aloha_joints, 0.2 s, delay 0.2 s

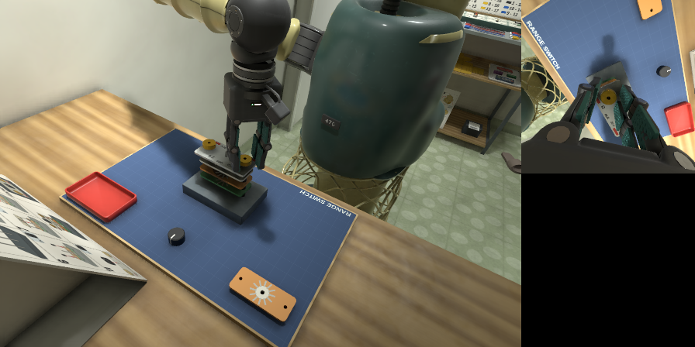R joints 115 28 87 112 -66 -90 -156, 592 42 943, 1 0 -100, 86 -51 1, 33. Torso joints 409. Camera 927 346 1291, -59 -47 -65, -68 73 10
[2.009, 0.484, 1.523, 1.951, -1.160, -1.574, -2.723, 0.30, 0.409]

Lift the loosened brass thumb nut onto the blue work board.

[2.044, 0.481, 1.484, 1.950, -1.139, -1.546, -2.430, 0.30, 0.408]
